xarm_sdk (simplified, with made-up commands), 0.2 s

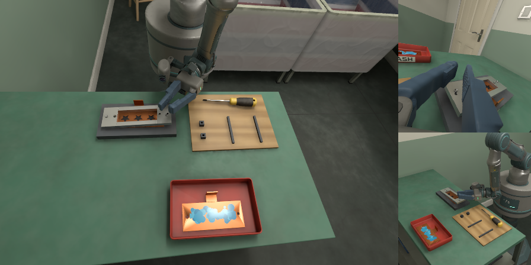R 440 -286 95, 52 -85 -6, -85 -53 0, 16. Base. Camera 818 -426 604, -41 33 -85, 47 88 11
arm.set_servo_cartesian([439.8, -285.6, 95.3, 179.7, -86.6, -58.0])
arm.set_gripper_position(153)
base.move(0.0, 0.0, 0.0)

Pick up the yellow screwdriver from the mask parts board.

arm.set_servo_cartesian([440.6, -270.0, 115.8, 179.2, -85.8, -60.6])
arm.set_gripper_position(181)
base.move(0.1, 0.1, 0.0)
